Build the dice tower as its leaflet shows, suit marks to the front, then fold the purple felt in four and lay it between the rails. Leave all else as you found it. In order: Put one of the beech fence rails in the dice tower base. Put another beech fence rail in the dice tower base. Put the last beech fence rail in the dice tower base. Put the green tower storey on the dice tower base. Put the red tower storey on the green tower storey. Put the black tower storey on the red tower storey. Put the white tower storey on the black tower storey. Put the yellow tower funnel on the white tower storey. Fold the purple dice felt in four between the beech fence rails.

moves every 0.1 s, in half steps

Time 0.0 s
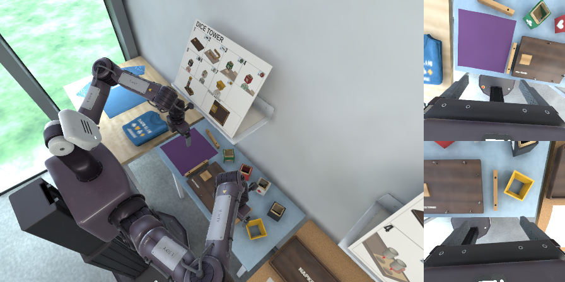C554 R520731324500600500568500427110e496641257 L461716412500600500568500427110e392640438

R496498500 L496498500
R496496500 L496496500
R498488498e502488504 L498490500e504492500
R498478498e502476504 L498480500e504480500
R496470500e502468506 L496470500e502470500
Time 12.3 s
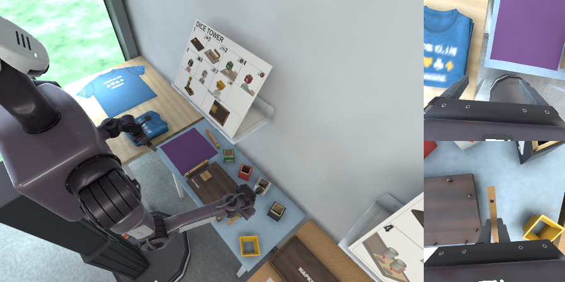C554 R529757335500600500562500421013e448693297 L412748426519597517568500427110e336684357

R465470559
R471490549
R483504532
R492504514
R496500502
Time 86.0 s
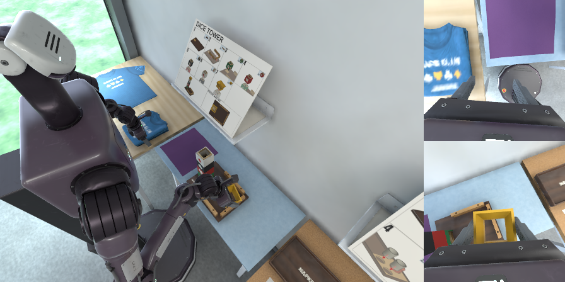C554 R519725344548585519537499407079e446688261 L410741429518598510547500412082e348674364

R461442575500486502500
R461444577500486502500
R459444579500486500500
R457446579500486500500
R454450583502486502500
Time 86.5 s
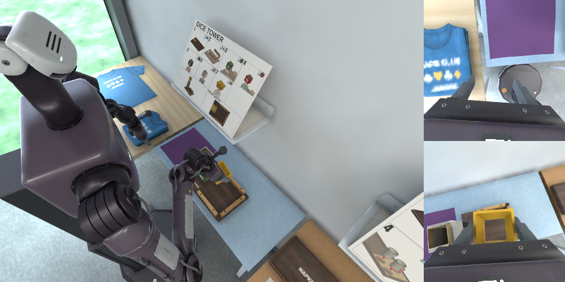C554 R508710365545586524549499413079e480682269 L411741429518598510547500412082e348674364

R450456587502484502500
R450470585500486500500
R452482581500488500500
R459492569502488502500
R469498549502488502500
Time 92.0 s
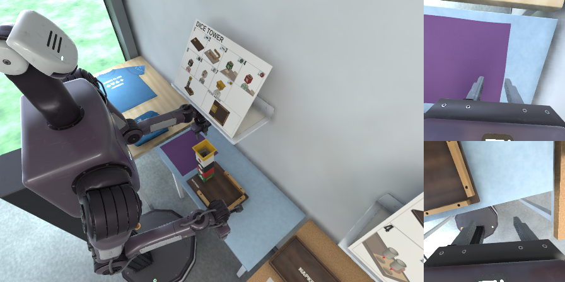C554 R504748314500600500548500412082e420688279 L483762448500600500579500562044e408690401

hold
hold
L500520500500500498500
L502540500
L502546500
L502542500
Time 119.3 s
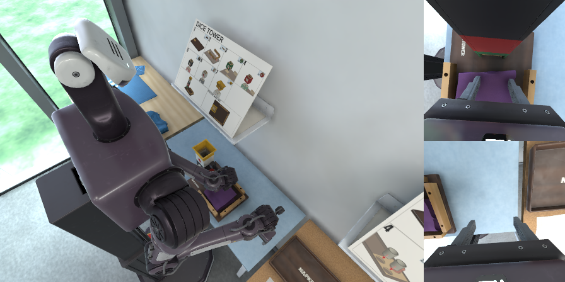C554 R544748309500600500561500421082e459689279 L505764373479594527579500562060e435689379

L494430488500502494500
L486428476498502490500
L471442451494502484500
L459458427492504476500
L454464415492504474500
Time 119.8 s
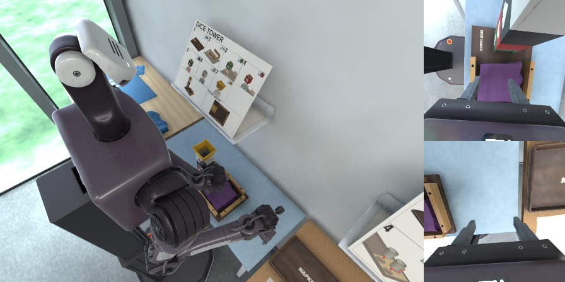C554 R544748309500600500561500421082e459689279 L498748360495597523580490559060e429690390

L456466413493502472500
L458466417493502472500
L461470423492502474500
L467486439494500480500
L475502456496500486500
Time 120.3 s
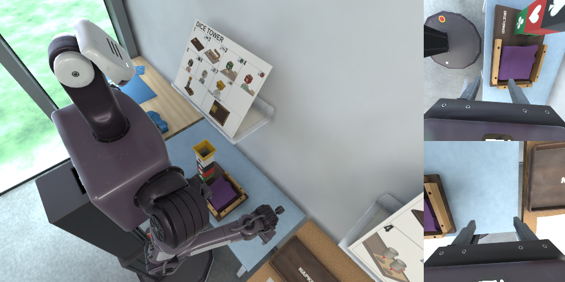C554 R544748309500600500561500421082e459689279 L489742340518597517576475560060e429688397

L486504476496500492500
hold
hold
hold
hold
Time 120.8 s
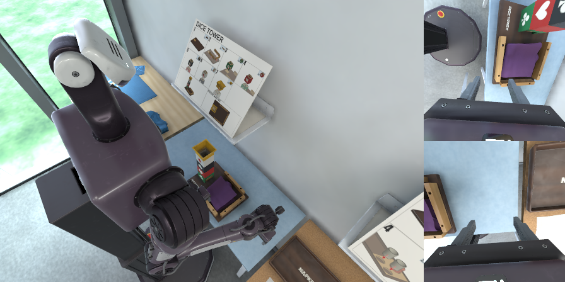C554 R544748309500600500561500421082e459689279 L488742338520597516576474560060e429688397

hold
hold
hold
hold
hold
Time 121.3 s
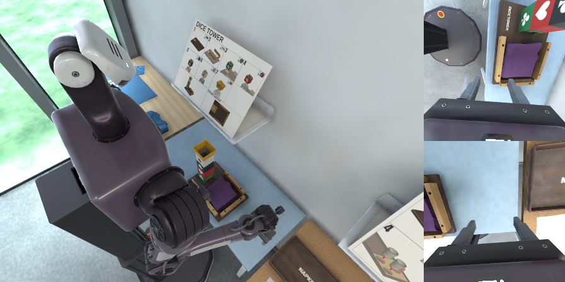C554 R544748309500600500561500421082e459689279 L488742338520597516576474560060e429688397

done
